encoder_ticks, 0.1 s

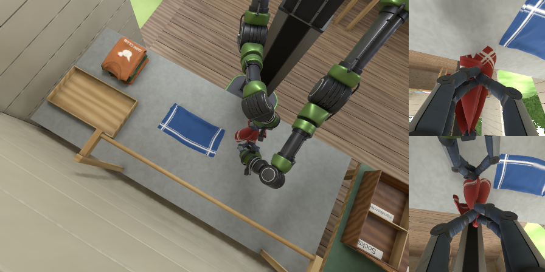R joints -28 29 83 41 -104 114, 527 101 324, -7 -3 -100, 33 -94 1, 0, tips 0 -7 143, 12 3 145, -12 5 144. L joints 1 44 33 50 -96 119, 589 121 227, -58 -21 -79, 33 -95 1, 0, tips 0 7 144, 12 -3 146, -12 -2 146. Torso joints 843. Base. Camera 883 19 1157, -23 -9 -97, -56 83 5
1724,2378,2994,2514,864,3346,0,0,-7,143,12,3,145,-12,5,144,2060,2547,2421,2614,957,3398,0,0,7,144,12,-3,146,-12,-2,146,843,0,0,2048

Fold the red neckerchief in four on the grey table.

1724,2378,2996,2515,863,3346,0,0,11,133,12,-13,136,-12,-9,137,2059,2546,2423,2613,959,3398,0,0,-16,131,12,15,136,-12,17,135,842,1,55,2057
